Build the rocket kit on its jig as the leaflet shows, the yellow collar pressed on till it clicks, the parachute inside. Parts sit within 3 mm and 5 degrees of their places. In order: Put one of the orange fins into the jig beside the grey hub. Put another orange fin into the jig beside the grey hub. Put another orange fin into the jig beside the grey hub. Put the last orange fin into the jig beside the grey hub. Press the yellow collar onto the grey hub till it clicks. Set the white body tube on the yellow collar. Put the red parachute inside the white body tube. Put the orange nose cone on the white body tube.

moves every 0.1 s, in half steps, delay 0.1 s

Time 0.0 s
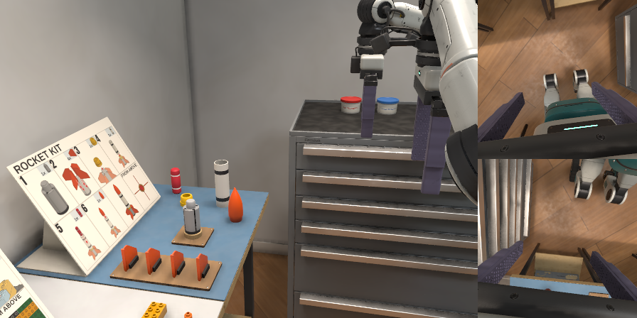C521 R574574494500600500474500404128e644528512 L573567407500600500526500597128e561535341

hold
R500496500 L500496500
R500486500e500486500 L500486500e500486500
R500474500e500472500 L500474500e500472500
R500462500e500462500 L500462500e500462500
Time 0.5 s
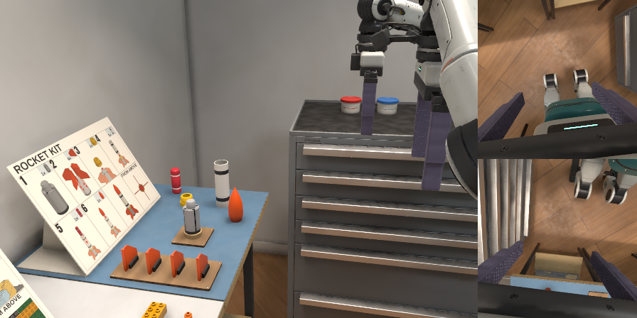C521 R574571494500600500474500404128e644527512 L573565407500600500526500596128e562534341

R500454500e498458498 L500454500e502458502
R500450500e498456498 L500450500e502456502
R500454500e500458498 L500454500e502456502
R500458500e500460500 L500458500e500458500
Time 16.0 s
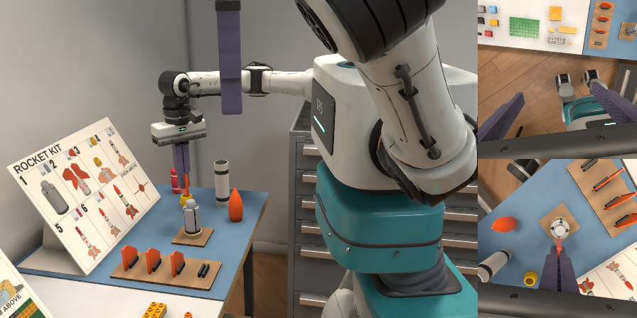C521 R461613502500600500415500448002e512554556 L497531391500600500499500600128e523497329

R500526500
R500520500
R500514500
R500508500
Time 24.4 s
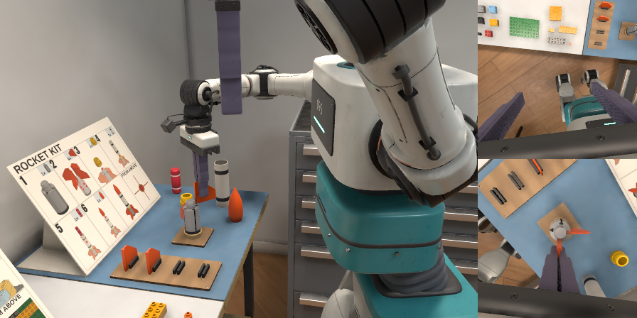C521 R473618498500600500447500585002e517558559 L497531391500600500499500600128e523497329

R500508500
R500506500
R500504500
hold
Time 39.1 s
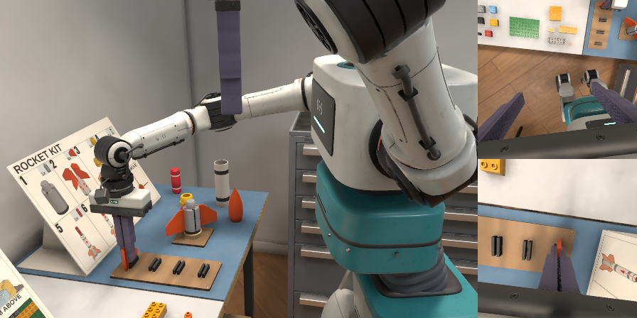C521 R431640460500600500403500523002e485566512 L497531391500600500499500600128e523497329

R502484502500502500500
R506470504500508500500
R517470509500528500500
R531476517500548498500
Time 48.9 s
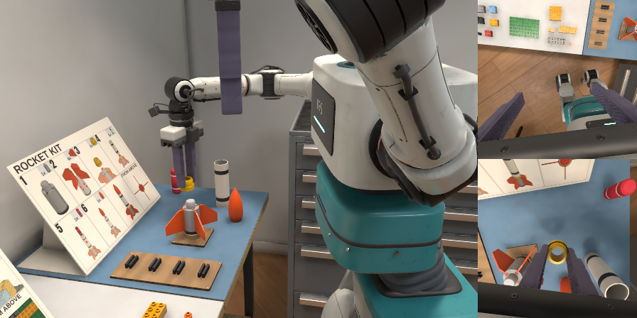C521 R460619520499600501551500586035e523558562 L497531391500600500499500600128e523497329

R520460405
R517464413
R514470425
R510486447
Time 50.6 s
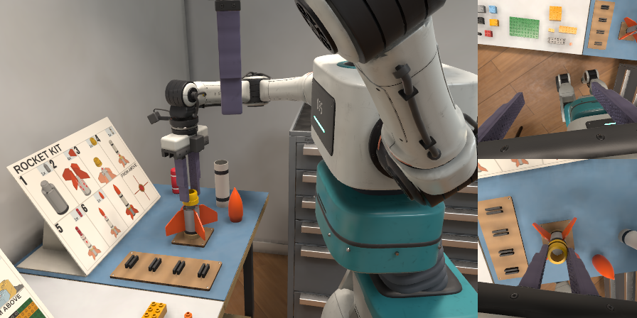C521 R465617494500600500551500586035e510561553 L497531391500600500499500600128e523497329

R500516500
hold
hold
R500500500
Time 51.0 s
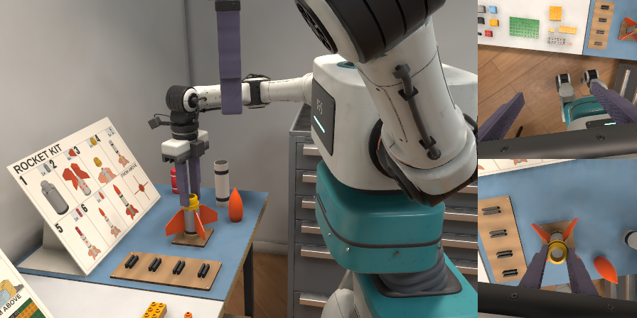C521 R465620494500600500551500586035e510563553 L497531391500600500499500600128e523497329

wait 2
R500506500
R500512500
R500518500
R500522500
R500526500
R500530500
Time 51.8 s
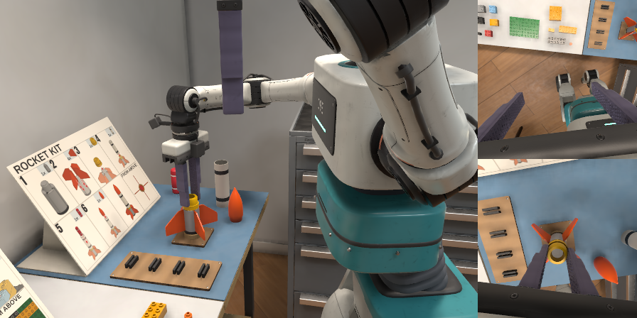C521 R465620494499600500551500586035e510563553 L497531391500600500499500600128e523497329

R500530500
R500528500e504504502
R500522500e502498502
R500514500
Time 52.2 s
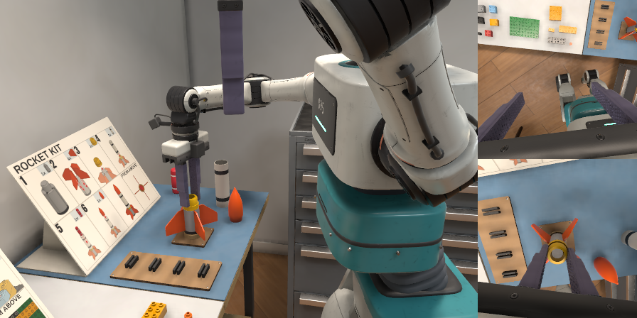C521 R465620494499600500551500586035e510562553 L498531391500600500499500600128e523497329

R500506500
R500500500
hold
hold
R500500500500500500521
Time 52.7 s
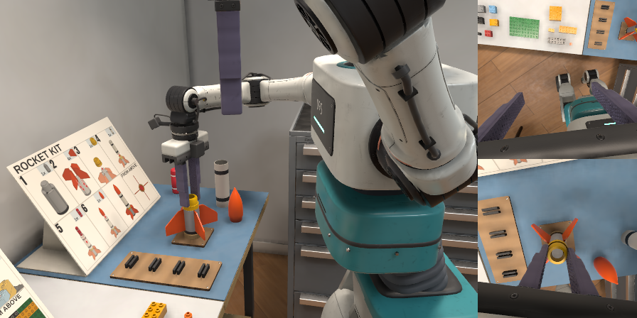C521 R465620494500600500551500586035e510562553 L497531391500600500499500600128e523497329

hold
hold
hold
hold
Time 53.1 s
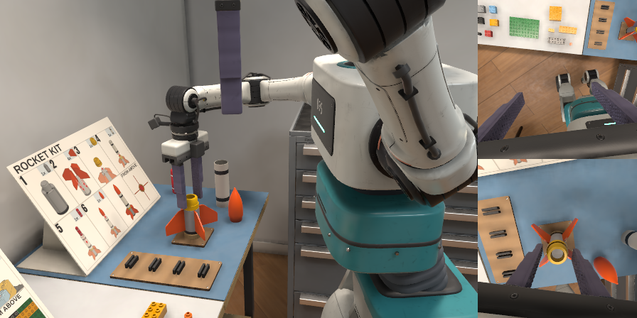C521 R465620494500600500551500586056e510562553 L497531391500600500499500600128e523497329

hold
R500480500500500500512
R502458502
R507452515
R513458533
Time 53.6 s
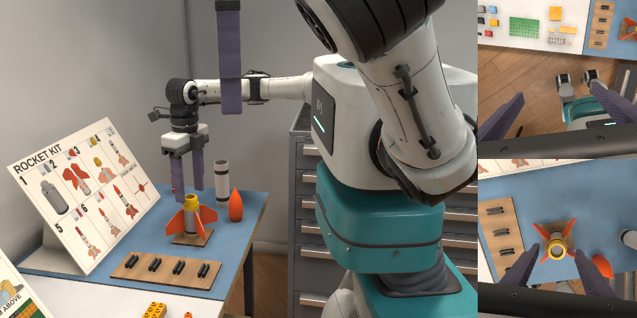C521 R465614494500600500551500586068e510560553 L497531391500600500499500600128e523497329

R521472558
R530486577
R537490589
R538490595
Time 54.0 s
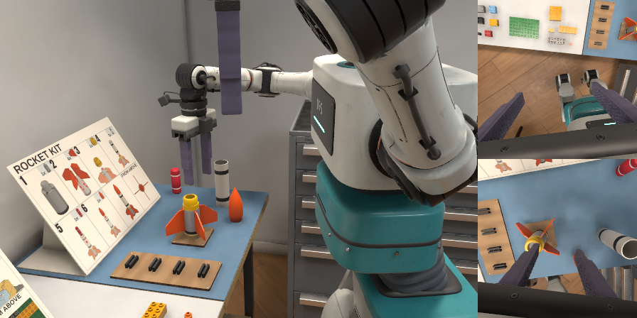C521 R471609509499600500551500586068e520556561 L497531391500600500499500600128e523497329

R538490597
R538490595
R535492587
R530494575
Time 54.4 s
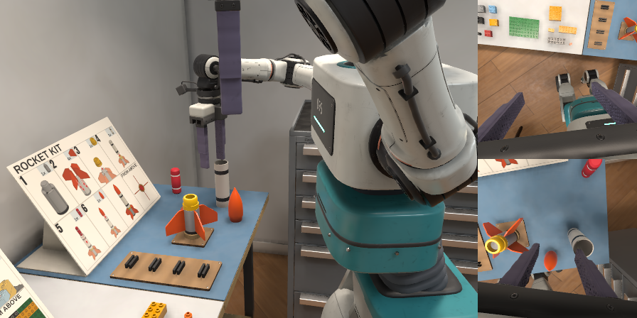C521 R479607530499600500551501586068e540552570 L497531391500600500499500600128e523497329

R520504552
R510514529
R505512512
hold
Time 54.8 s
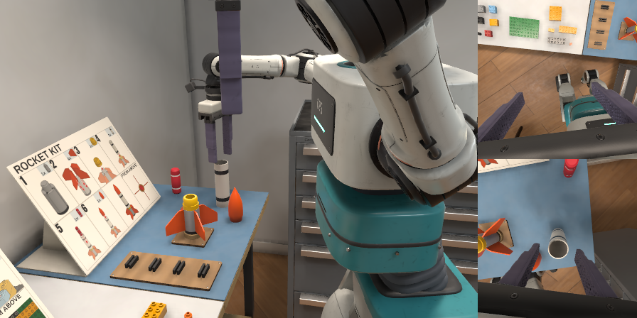C521 R483608540500600500551500586068e551549572 L497531391500600500499500600128e523497329

hold
hold
R498522500
R498546500
R500564500
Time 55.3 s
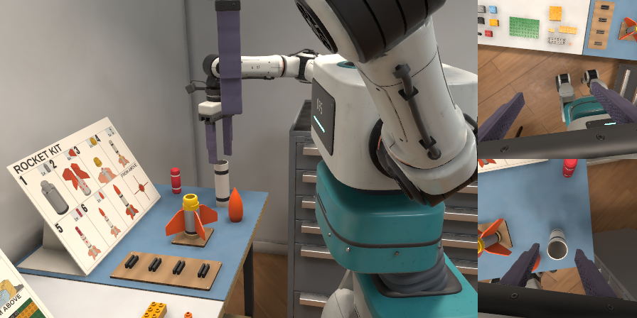C521 R483610540500600500551500586068e551549572 L497531391500600500499500600128e523497329

R500570500
R500556500
R500536500
R500518500
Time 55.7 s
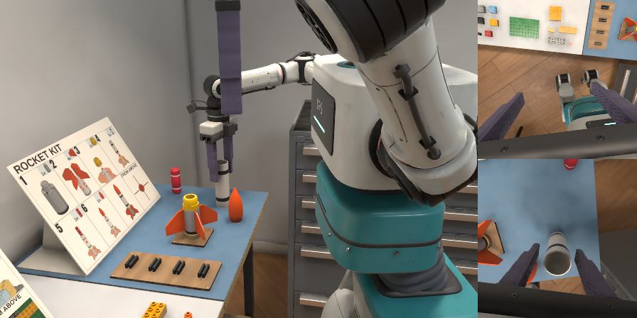C521 R483624540500600500551500586068e551550572 L497531391500600500499500600128e523497329

hold
hold
R502498500500500500460
hold
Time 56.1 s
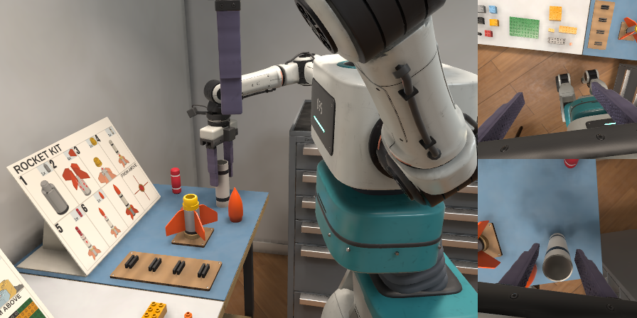C521 R483626540500600500551500586068e551550572 L497531391500600500499500600128e523497329

R500500500
hold
hold
hold
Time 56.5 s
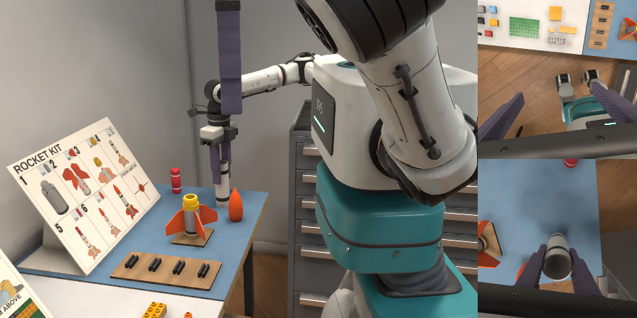C521 R483626540500600500551500586041e551550572 L497531391500600500499500600128e523497329

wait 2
R500482500
R498460496
R492442481
R485434463
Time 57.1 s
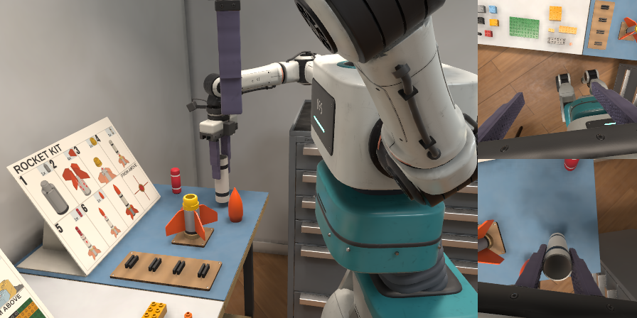C521 R483620539500600500551500586041e551550572 L497531391500600500499500600128e523497329

R479438444
R472446429e427508486
R470450423e421508479
R468448423e420506475
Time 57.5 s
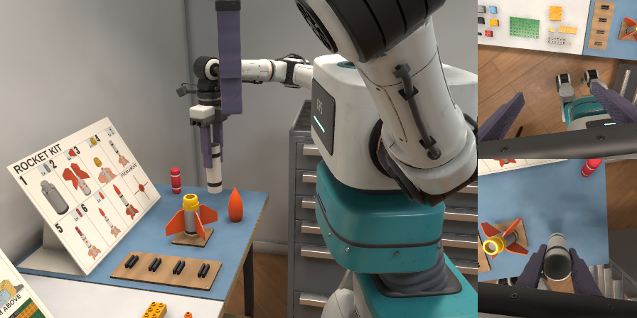C521 R478606526500600500551500586041e540552570 L497531391500600500499500600128e523497329

R470450423
R470448423
R470450421e423474460
R470454423e435454459 Le500498498
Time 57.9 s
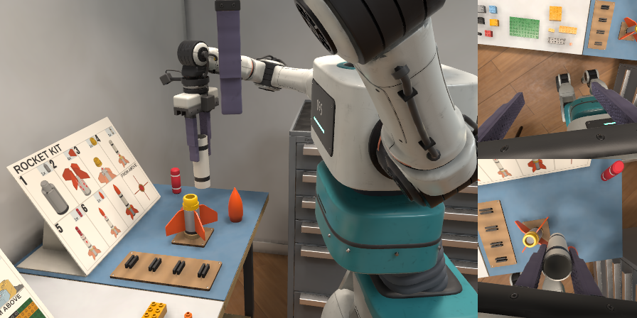C521 R471595508500600500551500586041e521552562 L497531391500600500499500600128e523497329

R474466432e449450462
R479486444e464460469
R485510467e483478485
R493526485e498492498
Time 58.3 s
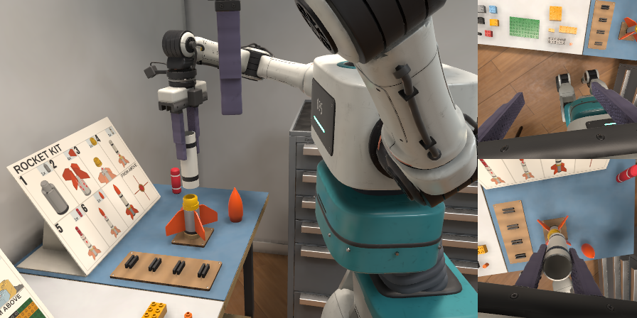C521 R466589495500600501551499586041e509542553 L497531391500600500499500600128e523497329

R498520496e502504502
Re502506502
hold
hold
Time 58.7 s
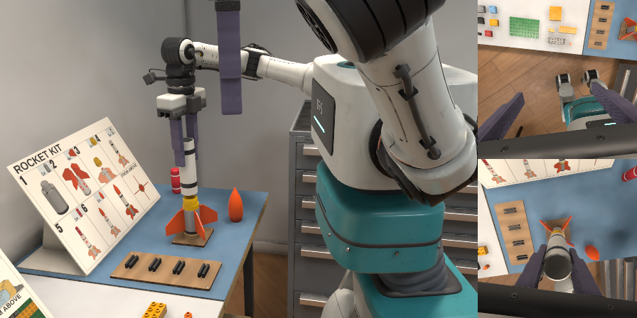C521 R465593494500600500551500586041e508542553 L497531391500600500499500600128e523497329

R500510500
R500520500
R500522502
R500518502
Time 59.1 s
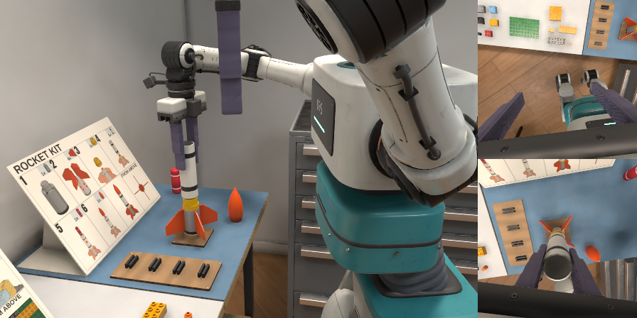C521 R465595494500600500551500586041e509542553 L497531391500600500499500600128e523497329

R502518500
R500518498
R500516500
R500514500
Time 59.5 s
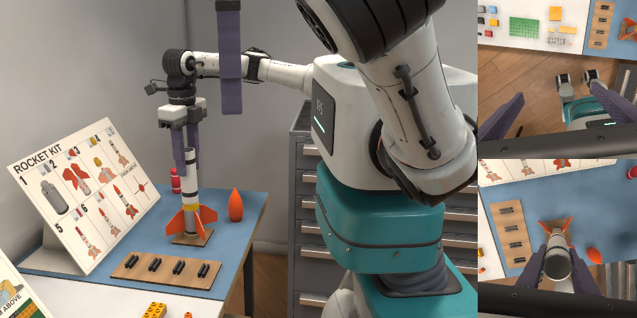C521 R465599494500600500551500586041e509544554 L497531391500600500499500600128e523497329

R500508500
hold
hold
R500502500500500500521
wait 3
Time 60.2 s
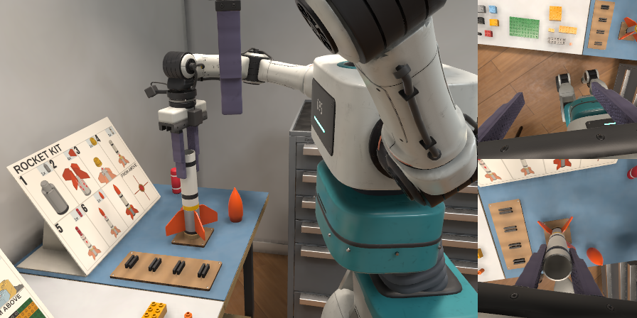C521 R465600494500600500551500586041e509545554 L497531391500600500499500600128e523497329

hold
hold
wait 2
R500480500
R500454500500500500494
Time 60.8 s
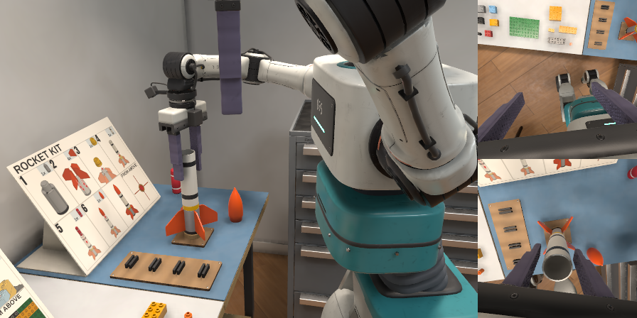C521 R465600494500600500551500586062e509545554 L497531391500600500499500600128e523497329

R500428498
R500412502500498500500
R494420520500492500500e508452499
R489442539500488500500e521450508
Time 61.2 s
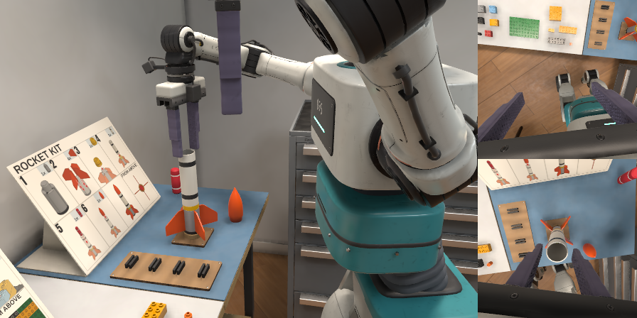C521 R465584494499600500550500587056e508540552 L497531391500600500499500600128e523497329

R483482559500488500500e531474519
R480522575500488498500
R475542584500488500500
R475550588500488500500
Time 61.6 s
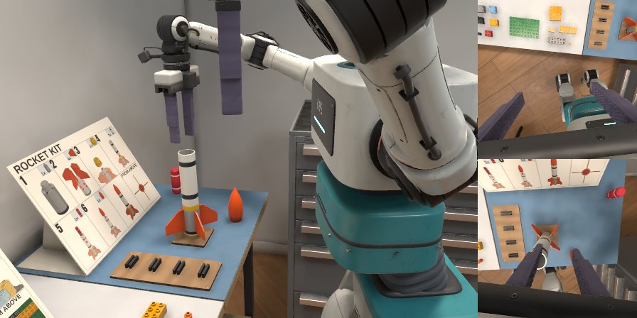C521 R461582509500600500541500591056e514534556 L497531391500600500499500600128e523497329

R477550588502490500500
R475550586502490502500
R475550586500488502500
R475550588500488500500
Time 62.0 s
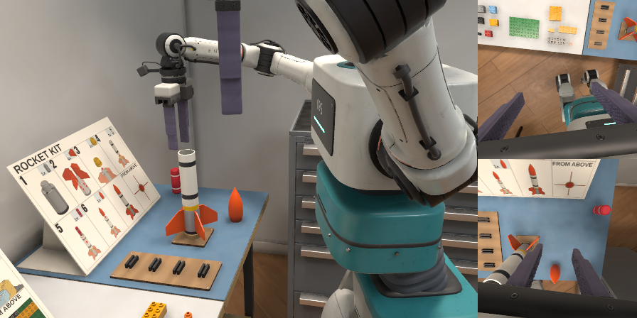C521 R455594528500600500533500594056e521540561 L497531391500600500499500600128e523497329

R475550588502488500500
R475550586502488502500
R475550586502490502500e506508502
R477550586502490502500e498510500
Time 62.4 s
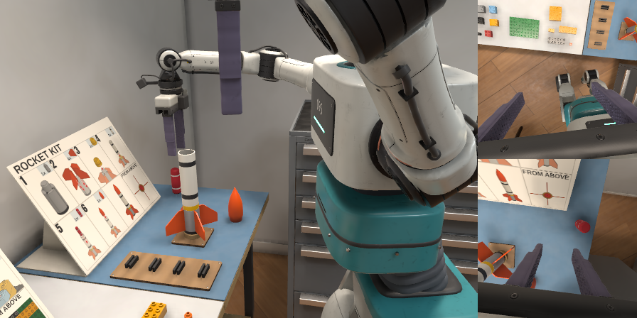C521 R450605548500600499524500597056e523545563 L497531391500600500499500600128e523497329

R478554574500488502500e490520497
R481560559500488500500e487520491
R487554537502492500500
R493542513502494502500
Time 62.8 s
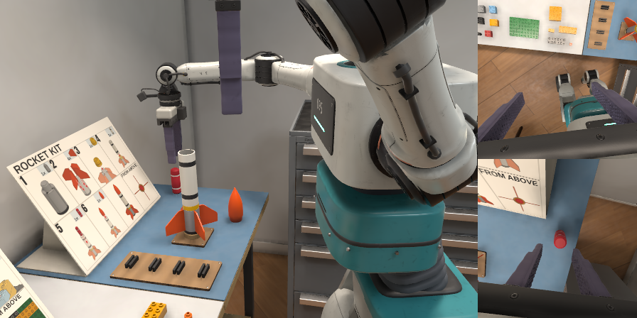C521 R446618563501600499516501599056e521548562 L497531392500600500499500600128e523497329

R498524502
hold
hold
hold
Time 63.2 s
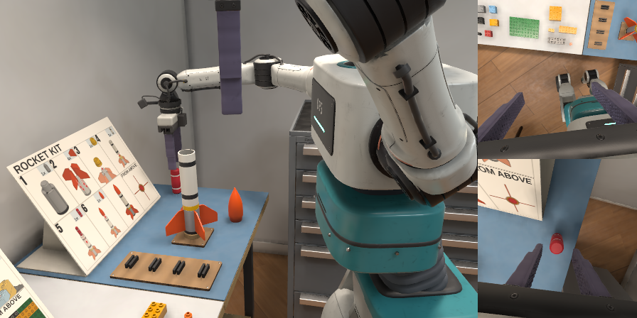C521 R445622564500600500514500599056e520550562 L497531391500600500499500600128e523497329

R496512498
R494524498
R496526498
R498520500
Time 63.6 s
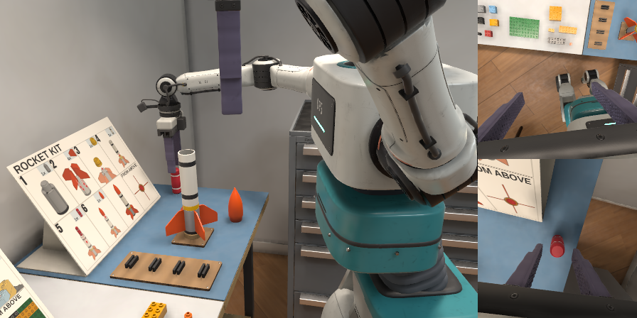C521 R444625564500600500514500599056e520551561 L497531391500600500499500600128e523497329

R500510500
hold
R498500500500500500460
R500500500
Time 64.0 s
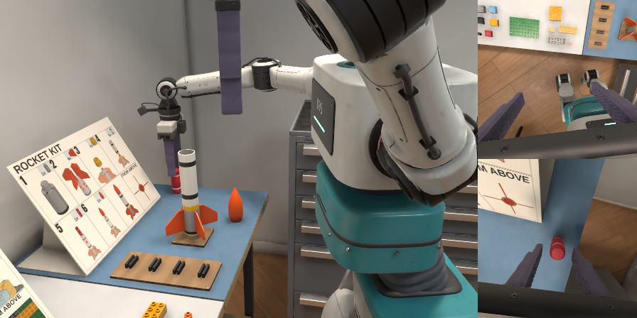C521 R444627564500600500514500599056e519551561 L497531391500600500499500600128e523497329

hold
hold
hold
hold
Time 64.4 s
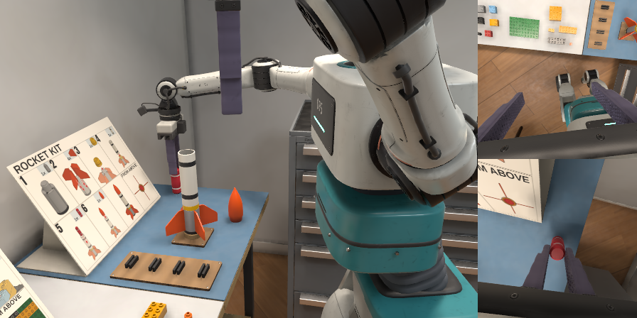C521 R444627564500600500514500599028e519551561 L497531391500600500499500600128e523497329

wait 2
R500480500
R500456498
R503430492
R505412482
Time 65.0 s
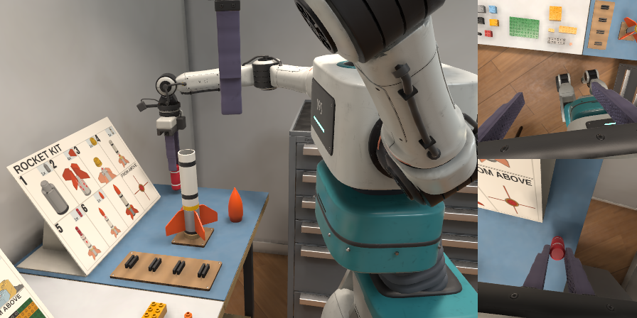C521 R444623564500600500514500599028e520550561 L497531391500600500499500600128e523497329

R511412461
R517422441
R522432430
R522438424
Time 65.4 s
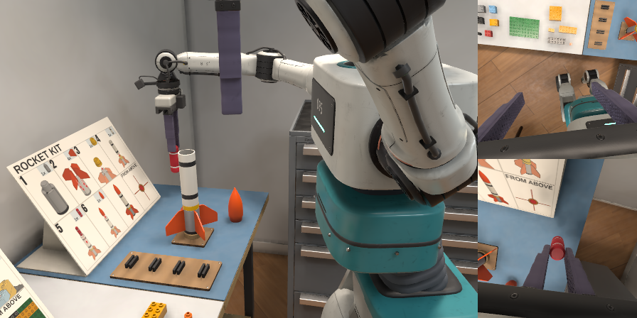C521 R447604556499600500514500599028e522545562 L497531391500600500499500600128e523497329

R523440422
R523440420e493476493
R523440418
R523440418
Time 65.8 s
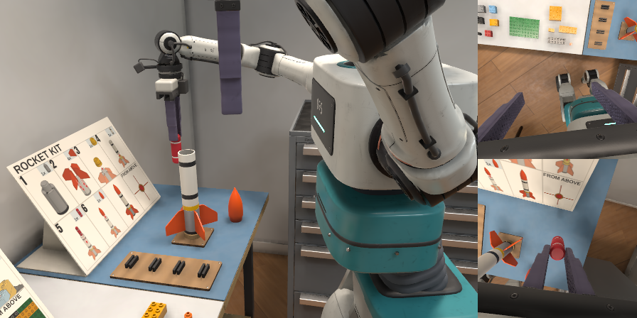C521 R452590538499600500514500599028e522541562 L497531391500600500499500600128e523497329

R525440422
R523440422e480466480
R523440420e484446477
R523440420e488434473
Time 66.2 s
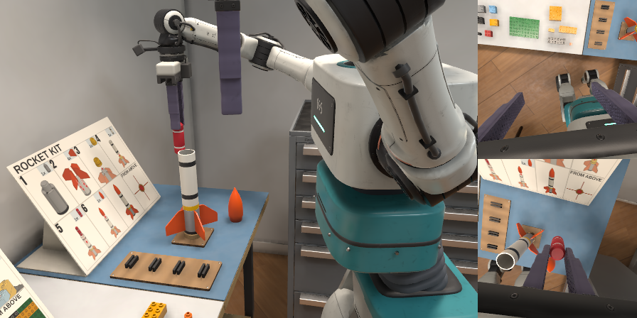C521 R457576520499600500514500599028e517534558 L497531391500600500499500600128e523497329

R525440422e491434469
R524442424e491438465
R520456429e489452467
R517474441e486470473
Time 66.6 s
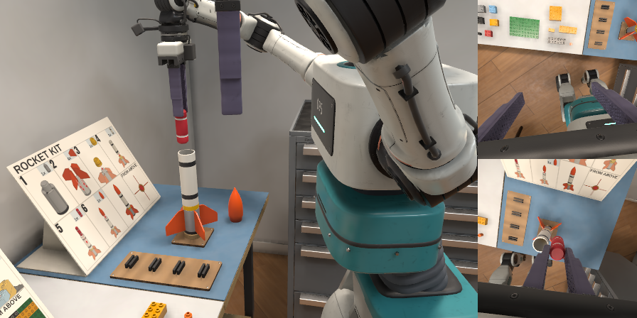C521 R463563503500600500514500599028e515520551 L497531391500600500499500600128e523497329

R511504463
R505526482
R500522496
hold
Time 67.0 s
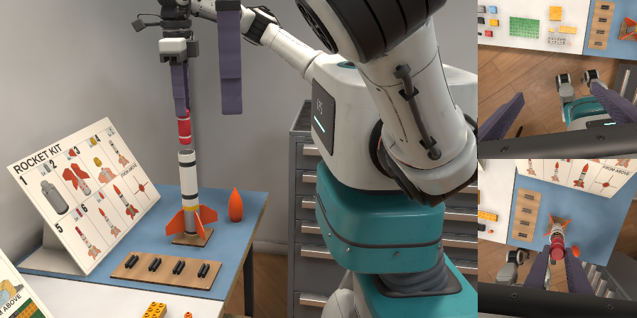C521 R465563494500600500514500599028e513517548 L497531391500600500499500600128e523497329

R500500500
hold
R500504500
R500520500
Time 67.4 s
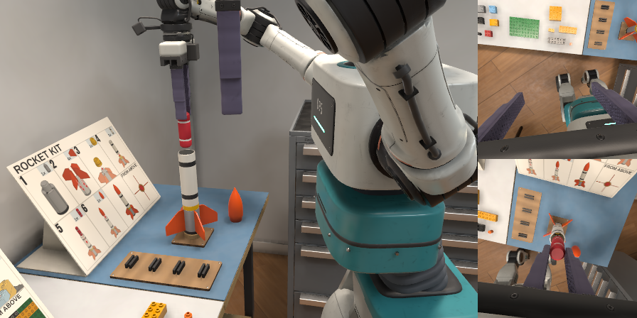C521 R465564494500600500514500599028e513517548 L497531391500600500499500600128e523497329

R500540500
R500558500
R500568500
R500566500
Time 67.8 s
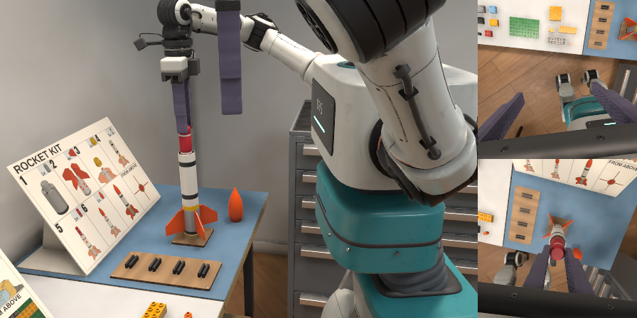C521 R465574494500600500514500599028e512521550 L497531391500600500499500600128e523497329

R500556500
R500538500
R500522500
hold
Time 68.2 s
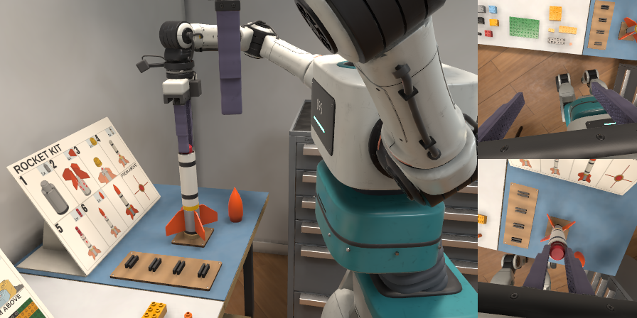C521 R465585494500600500514500599028e512526552 L497531391500600500499500600128e523497329

R500502500
hold
hold
R500500500500500500512
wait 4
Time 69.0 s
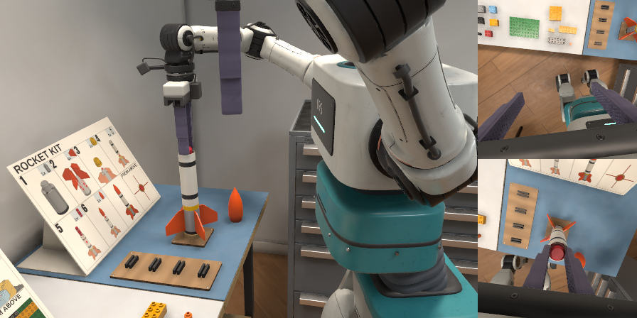C521 R465585494500600500514500599031e512526552 L497531391500600500499500600128e523497329

hold
hold
hold
R506488500500500500528
R514480499e510486503
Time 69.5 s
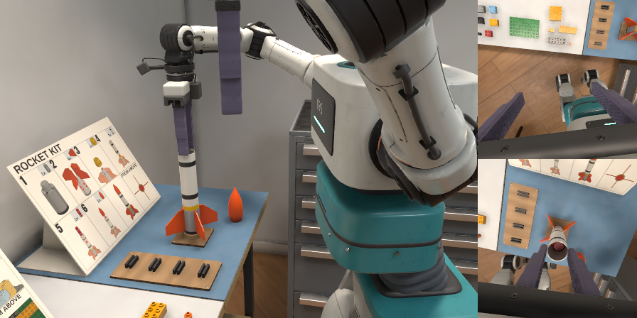C521 R465585494500600500514500599040e512526552 L497531391500600500499500600128e523497329

R530486498
R546494500
R560498503
R566500501
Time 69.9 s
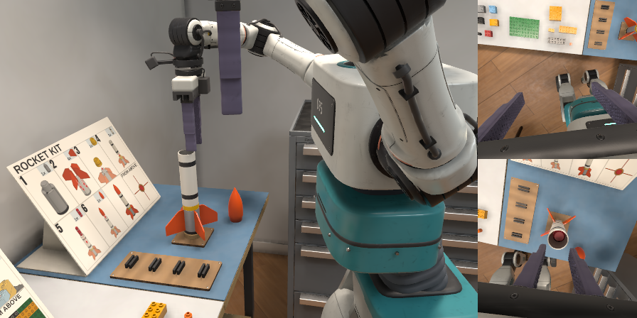C521 R472582494500600500514500599054e516525554 L497531391500600500499500600128e523497329

R554500500
R536500501
R518500499
hold
